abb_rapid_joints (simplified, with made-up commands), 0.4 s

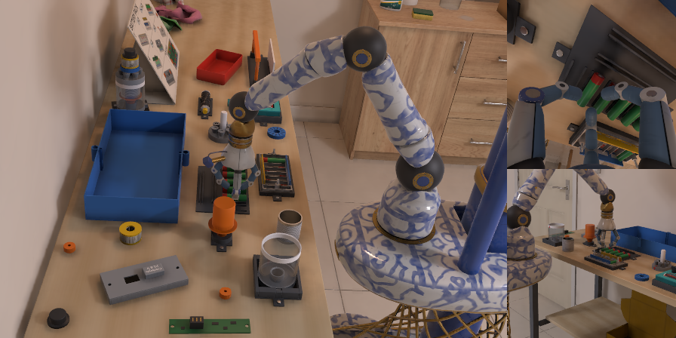R joints 6 28 -10 108 8 44 69, 490 -106 32, 1 1 -100, 1 -100 -1, 31, tips 0 -24 133, 21 12 132, -21 11 133. Torso joints 445. Base. Camera 574 1213 994, -8 -83 -56, -100 3 9
MoveAbsJ [5.9,27.7,-10.3,108.1,7.8,44.3,68.9], v10, fine, tool0;
g_MoveTo 31.5;
Set_thumb [0.0,-23.6,132.5];
Set_index [20.7,12.1,132.4];
Set_middle [-20.7,11.5,132.6];
Set_torso [445.0];
Set_base [0.0,0.0,0.0];

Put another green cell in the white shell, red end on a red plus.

MoveAbsJ [5.7,29.6,-10.3,108.5,7.9,42.1,69.0], v50, fine, tool0;
g_MoveTo 31.6;
Set_thumb [0.0,-22.8,132.7];
Set_index [20.3,11.6,132.3];
Set_middle [-21.1,11.8,132.7];
Set_base [0.0,0.1,0.0];
